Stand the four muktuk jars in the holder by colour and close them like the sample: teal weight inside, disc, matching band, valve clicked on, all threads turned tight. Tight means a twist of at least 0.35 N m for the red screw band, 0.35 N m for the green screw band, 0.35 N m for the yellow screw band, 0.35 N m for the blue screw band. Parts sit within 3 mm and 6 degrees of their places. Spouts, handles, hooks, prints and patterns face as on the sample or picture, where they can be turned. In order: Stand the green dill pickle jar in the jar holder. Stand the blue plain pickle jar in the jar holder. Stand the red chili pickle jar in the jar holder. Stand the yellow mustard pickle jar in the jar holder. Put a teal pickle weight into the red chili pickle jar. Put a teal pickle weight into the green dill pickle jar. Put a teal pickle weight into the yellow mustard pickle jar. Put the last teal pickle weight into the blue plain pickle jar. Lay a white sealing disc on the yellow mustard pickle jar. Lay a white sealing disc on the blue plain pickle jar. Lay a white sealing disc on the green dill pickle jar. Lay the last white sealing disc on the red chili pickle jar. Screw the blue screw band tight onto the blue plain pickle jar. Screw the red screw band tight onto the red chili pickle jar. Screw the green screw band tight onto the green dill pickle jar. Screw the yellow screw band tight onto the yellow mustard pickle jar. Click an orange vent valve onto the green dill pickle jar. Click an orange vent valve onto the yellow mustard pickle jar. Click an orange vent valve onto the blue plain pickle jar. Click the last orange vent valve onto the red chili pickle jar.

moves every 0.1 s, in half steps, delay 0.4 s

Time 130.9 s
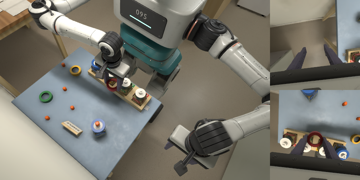C562 R491671346500600500415500552056e426615386 L550659273500600500420500560069e618606302

R574514485500494500500e560480470
R553552489
R526560492499496498500
R508548497499494498500
R500526500
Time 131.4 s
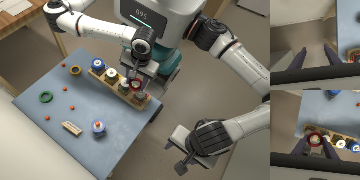C562 R516662341499600500412500547056e446604372 L550660273500600500420500560069e618606302

R498508501
hold
R500500500
hold
R501504502
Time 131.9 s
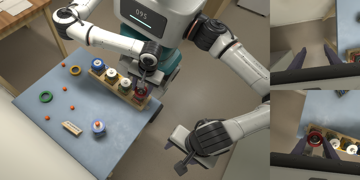C562 R521673340500600500410500544056e452608369 L550659272500600500420500560069e618606302

R501508502
R503512501
R500512500
R500512500
R500512500
R500510500
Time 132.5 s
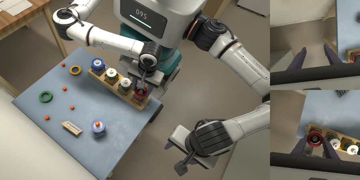C562 R521675340500600500410500544056e452609369 L550659272500600500420500560069e618606302

R500506500
hold
hold
R500504500500542500500
R500504500500586500500
